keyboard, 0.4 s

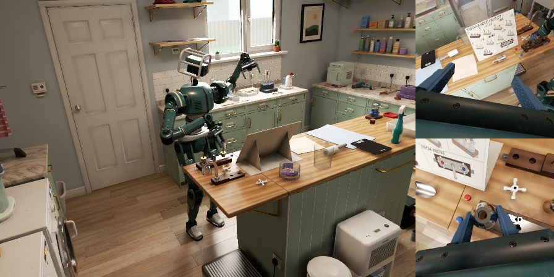R 53 800 1829, 47 84 -29, -52 -1 -86, 44. L 324 433 2337, 18 57 -80, -93 36 5, 110. Base. Camera 1811, -2 38 93, 100 6 0

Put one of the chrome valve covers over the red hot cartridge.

R> f39 x10
